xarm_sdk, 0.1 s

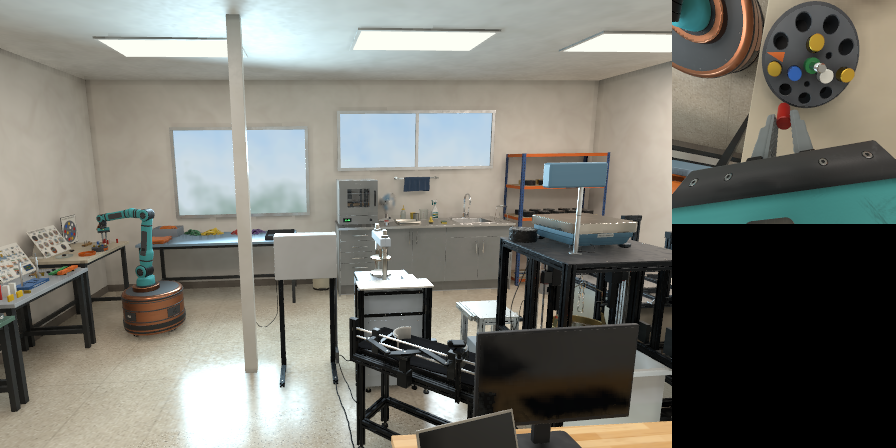R 448 -252 108, 0 -1 -100, 97 25 -1, 19. Base. Camera -508 4426 897, -33 -93 -16, -94 33 -1
arm.set_servo_cartesian([447.6, -251.5, 108.2, -179.6, 0.3, 104.5])
arm.set_gripper_position(146)
base.move(0.0, 0.0, 0.0)

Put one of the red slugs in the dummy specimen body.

arm.set_servo_cartesian([448.7, -225.7, 99.9, -179.8, -0.1, 99.4])
arm.set_gripper_position(100)
